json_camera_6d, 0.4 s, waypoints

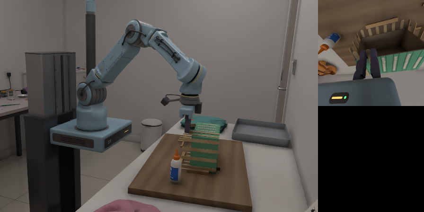R 101 78 1019, -4 97 22, 24 -21 95, 10. Base. Camera 451, 4 -98 -22
{"arm": {"position": [0.101, 0.078, 1.019], "rotation": [-0.971, -0.093, 0.221, 0.236, -0.206, 0.950], "gripper": 0.010}, "base": [0.000, 0.000, 0.000]}

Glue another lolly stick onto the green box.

{"arm": {"position": [0.101, 0.079, 1.020], "rotation": [-0.972, -0.093, 0.217, 0.232, -0.203, 0.951], "gripper": 0.025}, "base": [0.000, 0.000, 0.000]}
